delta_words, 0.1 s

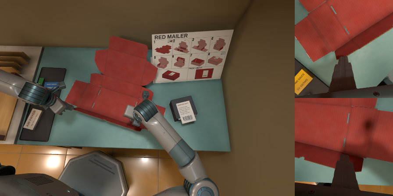R -72 847 197, -25 96 11, 92 27 -29, 0. L -399 839 257, 10 99 9, 73 -1 -68, 0. Base. Camera 1759, 0 94 35, 100 0 0

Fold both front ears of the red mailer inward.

R right 43 down 10 near 48 tipnear 4 tipright 7 L left 31 down 17 away 13 tipnear 7 ccw 19 open 1 B500500500
